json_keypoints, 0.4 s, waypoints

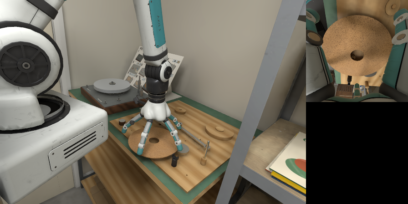R 406 -104 44, -1 -4 -100, 41 -91 3, 158, tips 0 -114 129, 109 -35 131, 68 93 131, -67 92 132, -109 -36 131. Base. Camera -91 -349 436, 81 43 -41, 50 -86 8
{"arm": {"points": [406.4, -98.9, 164.2, 369.3, -22.4, 41.3, 441.8, -184.9, 47.3], "thumb": [0.0, -114.1, 129.4], "index": [108.6, -35.4, 131.4], "middle": [67.7, 92.8, 131.0], "ring": [-66.7, 91.9, 131.6], "little": [-108.8, -35.5, 131.2]}, "base": [0.0, 0.0, 0.000]}

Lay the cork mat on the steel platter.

{"arm": {"points": [406.7, -98.9, 144.9, 369.6, -22.4, 22.0, 442.0, -185.0, 28.0], "thumb": [0.0, -114.1, 129.5], "index": [109.0, -35.4, 131.2], "middle": [67.8, 92.2, 131.2], "ring": [-67.8, 92.3, 131.2], "little": [-108.7, -35.5, 131.4]}, "base": [-0.2, -0.5, 0.000]}
